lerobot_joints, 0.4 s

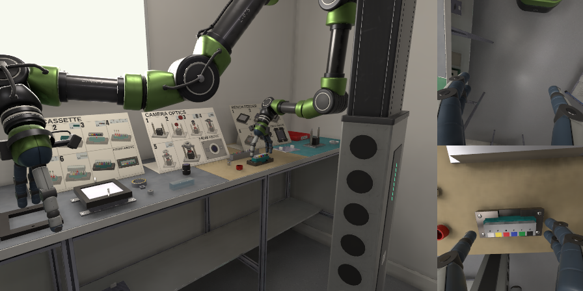R joints 18 -4 94 40 -97 81, 425 -255 56, 0 1 -100, -11 -99 -1, 115, tips 0 -67 146, 12 66 147, -12 65 147. L joints 65 32 64 -38 -110 -74, 253 741 165, 0 0 -100, -100 0 0, 126, tips 0 75 145, 12 -74 147, -12 -74 147. Torso joints 814. Base. Camera -284 863 379, 65 -73 -21, -75 -66 -1
{"right_j1.pos": 17.7, "right_j2.pos": -4.3, "right_j3.pos": 93.8, "right_j4.pos": 39.8, "right_j5.pos": -96.8, "right_j6.pos": 80.9, "right_grip.pos": 92, "right_thumb_x.pos": 0.0, "right_thumb_y.pos": -67.0, "right_thumb_z.pos": 145.9, "right_index_x.pos": 11.5, "right_index_y.pos": 65.7, "right_index_z.pos": 147.3, "right_middle_x.pos": -11.5, "right_middle_y.pos": 65.4, "right_middle_z.pos": 147.4, "left_j1.pos": 65.0, "left_j2.pos": 31.5, "left_j3.pos": 63.7, "left_j4.pos": -38.3, "left_j5.pos": -110.0, "left_j6.pos": -73.7, "left_grip.pos": 100, "left_thumb_x.pos": 0.0, "left_thumb_y.pos": 75.2, "left_thumb_z.pos": 145.4, "left_index_x.pos": 11.5, "left_index_y.pos": -74.1, "left_index_z.pos": 146.5, "left_middle_x.pos": -11.5, "left_middle_y.pos": -74.1, "left_middle_z.pos": 146.5, "t1.pos": 813.9, "forward.pos": 0.0, "left.pos": 0.0, "turn_left.pos": 0.0}

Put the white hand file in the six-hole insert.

{"right_j1.pos": 16.2, "right_j2.pos": -1.2, "right_j3.pos": 97.2, "right_j4.pos": 34.2, "right_j5.pos": -111.1, "right_j6.pos": 59.1, "right_grip.pos": 65, "right_thumb_x.pos": 0.0, "right_thumb_y.pos": -47.7, "right_thumb_z.pos": 145.4, "right_index_x.pos": 11.5, "right_index_y.pos": 48.3, "right_index_z.pos": 146.8, "right_middle_x.pos": -11.5, "right_middle_y.pos": 48.1, "right_middle_z.pos": 146.9, "left_j1.pos": 65.0, "left_j2.pos": 31.5, "left_j3.pos": 63.7, "left_j4.pos": -38.3, "left_j5.pos": -110.0, "left_j6.pos": -73.7, "left_grip.pos": 100, "left_thumb_x.pos": 0.0, "left_thumb_y.pos": 75.2, "left_thumb_z.pos": 145.4, "left_index_x.pos": 11.5, "left_index_y.pos": -74.1, "left_index_z.pos": 146.5, "left_middle_x.pos": -11.5, "left_middle_y.pos": -74.1, "left_middle_z.pos": 146.5, "t1.pos": 813.9, "forward.pos": 0.0, "left.pos": -0.2, "turn_left.pos": 0.0}
